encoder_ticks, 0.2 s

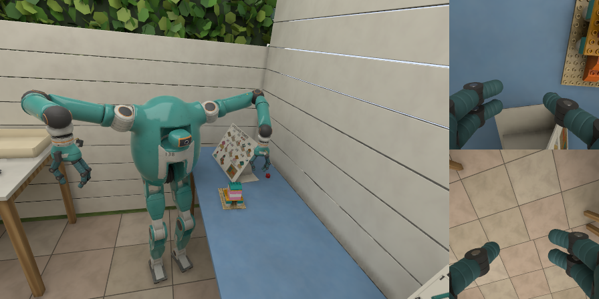R joints 68 109 -52 108 110 -93 -37, 345 -465 333, 0 1 -100, 53 85 1, 50, tips 0 -34 145, 12 33 146, -12 33 146. L joints 65 108 -76 123 -85 65 -79, 311 434 169, 1 -1 -100, -34 -94 0, 41, tips 0 28 144, 12 -30 146, -12 -30 146. Torso joints 485. Base. Camera 1186 -403 827, -75 50 -42, 52 85 9
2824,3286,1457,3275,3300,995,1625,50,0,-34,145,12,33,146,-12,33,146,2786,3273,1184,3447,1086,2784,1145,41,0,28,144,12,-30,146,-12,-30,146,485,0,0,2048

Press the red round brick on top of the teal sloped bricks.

2824,3285,1457,3275,3299,994,1625,51,0,-35,145,12,33,146,-12,33,146,2737,3325,1157,3381,1122,2729,1009,30,0,25,144,12,-26,146,-12,-25,145,485,0,0,2048
